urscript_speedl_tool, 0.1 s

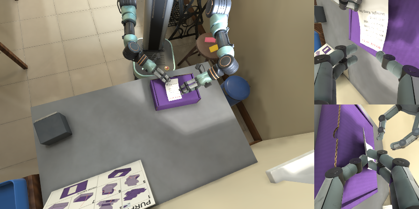R 135 787 410, 80 35 -49, 10 -88 -46, 0, tips 0 -6 145, 12 8 146, -12 8 146. L 223 761 344, -66 71 -26, 66 71 25, 33, tips 0 25 145, 12 -25 147, -12 -24 147. Base. Camera 895, 10 94 33, 99 -11 0

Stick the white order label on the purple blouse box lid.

speedl(in_tool([0.000, 0.000, 0.000, 0.00, 0.00, 0.00]), a=5) # right
rq_move(255) # right
set_thumb([0.000, 0.000, 0.000]) # right
set_index([0.000, 0.000, 0.000]) # right
set_middle([0.000, 0.000, 0.000]) # right
speedl(in_tool([0.014, -0.053, 0.062, 0.00, 0.00, 0.00]), a=5) # left
rq_move(188) # left
set_thumb([0.000, 0.000, 0.000]) # left
set_index([0.000, 0.000, 0.000]) # left
set_middle([0.000, 0.000, 0.000]) # left
set_base([0.000, 0.000, 0.00])
